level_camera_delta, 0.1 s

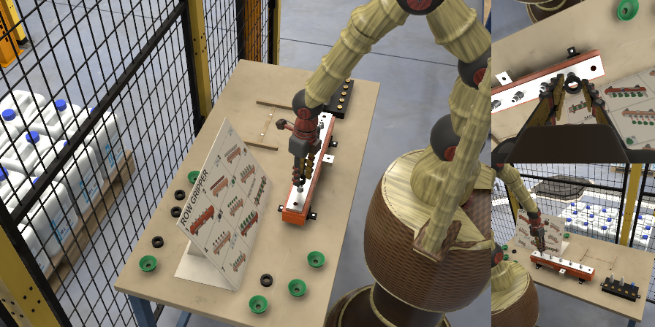R 139 1160 1057, -1 100 0, -59 -1 -81, 33. Base. Camera 2136, -2 72 69, 100 2 0

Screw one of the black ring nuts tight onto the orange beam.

R501503502501497500489 B500500500
